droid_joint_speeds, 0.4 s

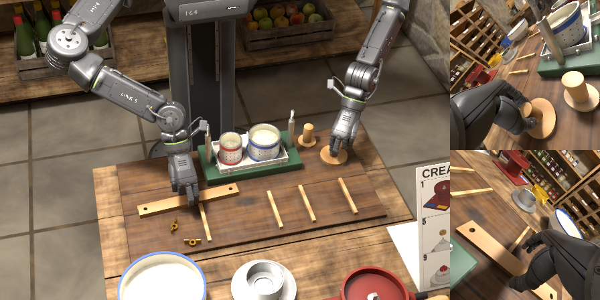R joints 84 42 -111 100 45 -52 75, 553 -158 62, -7 0 -100, 99 8 -7, 56, tips 12 5 104, 20 73 106, 5 73 105, -9 34 56, -18 33 50. L joints 91 65 -123 107 71 -22 12, 485 256 55, 0 0 -100, -78 63 0, 19, tips 13 -21 104, 18 -55 108, 5 -51 105, -8 -33 51, -17 -33 46. Torso joints 683. Base. Camera 1569 -291 1258, -68 15 -72, 22 98 0

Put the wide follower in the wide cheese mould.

[0.00, 0.00, 0.00, 0.00, 0.00, 0.00, 0.00, 0.30, 0.000, 0.000, 0.000, 0.000, 0.000, 0.000, 0.000, 0.000, 0.000, 0.000, 0.000, 0.000, 0.000, 0.000, 0.000, 0.17, 0.07, 0.06, 0.13, 0.15, -0.20, -0.06, 0.94, 0.000, 0.000, 0.000, 0.000, 0.000, 0.000, 0.000, 0.000, 0.000, 0.000, 0.000, 0.000, 0.000, 0.000, 0.000, 0.000, 0.000, 0.000, 0.000]
